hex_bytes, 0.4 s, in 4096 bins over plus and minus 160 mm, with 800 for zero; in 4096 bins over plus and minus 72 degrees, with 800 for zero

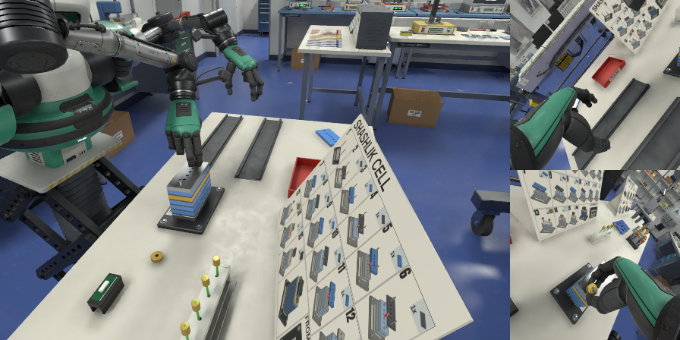R -145 376 632, 0 100 0, 15 0 -99, 17, tips 15 30 124, 24 63 125, 7 62 125, -10 40 63, -21 40 57. L -40 313 914, 0 100 -1, -84 1 54, 77, tips 15 -1 124, 24 -93 126, 6 -93 125, -10 -40 66, -21 -39 60. Base. Camera 496, 0 54 84, 100 0 0

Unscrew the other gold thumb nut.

7F98047F77FF7FF2FAF998048217F17F97E17EC8008008008017FF7C38028147DD800800800800800800327800800800800800800800800800800800800800800800800800800
